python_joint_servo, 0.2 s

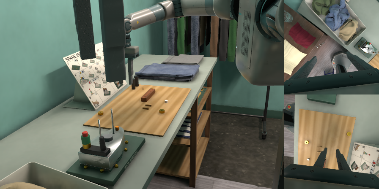R joints 85 62 -96 107 -95 80 -29, 558 -381 157, 0 1 -100, 97 -26 0, 38. L joints 135 75 -105 110 -69 112 -112, 443 479 470, 0 0 -100, 50 -86 0, 128. Torso joints 782. Base. Camera 338 870 565, 11 -93 -35, -99 -10 -4
right.servo_j([1.481, 1.075, -1.672, 1.875, -1.664, 1.403, -0.500])
right.gripper.move(0.038)
left.servo_j([2.352, 1.304, -1.835, 1.921, -1.200, 1.955, -1.952])
left.gripper.move(0.128)
torso.move(0.782)
base.move(0.000, 0.000, 0.000)

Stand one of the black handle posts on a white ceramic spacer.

right.servo_j([1.449, 1.173, -1.664, 1.750, -1.657, 1.371, -0.719])
left.servo_j([2.352, 1.303, -1.835, 1.920, -1.200, 1.955, -1.952])
